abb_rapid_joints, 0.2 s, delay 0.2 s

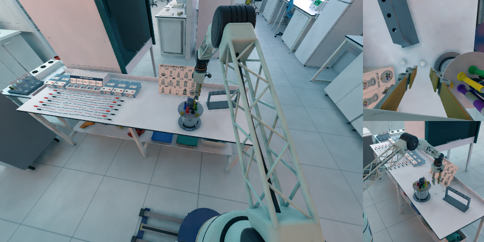R joints -14 64 67 0 50 113, 980 246 179, -2 0 -100, -99 16 2, 47. Torso joints 321. Base. Camera 55 223 945, 62 11 -78, 18 -98 0
MoveAbsJ [-14.4,64.0,67.2,0.4,49.8,113.3], vmax, fine, tool0;
g_MoveTo 46.9;
Set_torso [321.2];
Set_base [0.0,0.0,0.0];

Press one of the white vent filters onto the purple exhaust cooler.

MoveAbsJ [-14.4,69.7,66.1,0.4,44.3,114.4], vmax, fine, tool0;
Set_base [0.1,-0.1,0.0];
